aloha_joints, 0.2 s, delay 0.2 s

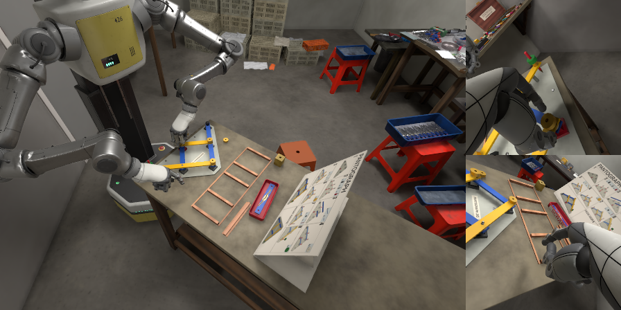R joints 25 58 -35 121 57 -61 9, 572 -252 108, 0 0 -100, 71 70 0, 0, tips 27 86 101, 31 118 131, 6 44 70, -11 41 63. L joints 49 42 -78 128 47 -52 12, 426 -14 64, 0 -1 -100, -10 100 -1, 21, tips 14 -24 134, 16 -77 136, 7 -46 79, -11 -43 71. Torso joints 722. Base. Camera 1032 -496 822, -37 55 -75, 81 58 3
[0.852, 0.733, -1.361, 2.236, 0.822, -0.914, 0.214, 0.20, 0.014, -0.024, 0.134, 0.016, -0.077, 0.136, 0.007, -0.046, 0.079, -0.011, -0.043, 0.071, 0.434, 1.013, -0.619, 2.114, 0.990, -1.056, 0.153, 0.00, 0.027, 0.086, 0.101, 0.031, 0.118, 0.131, 0.006, 0.044, 0.070, -0.011, 0.041, 0.063, 0.722, 0.000, 0.000, 0.000]

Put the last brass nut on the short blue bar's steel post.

[0.840, 0.811, -1.301, 2.287, 0.808, -0.945, 0.306, 0.21, 0.015, -0.024, 0.134, 0.016, -0.077, 0.136, 0.007, -0.046, 0.080, -0.011, -0.043, 0.071, 0.434, 1.013, -0.619, 2.115, 0.989, -1.057, 0.154, 0.00, 0.028, 0.085, 0.102, 0.031, 0.118, 0.132, 0.006, 0.044, 0.069, -0.011, 0.040, 0.064, 0.722, 0.000, 0.000, 0.000]
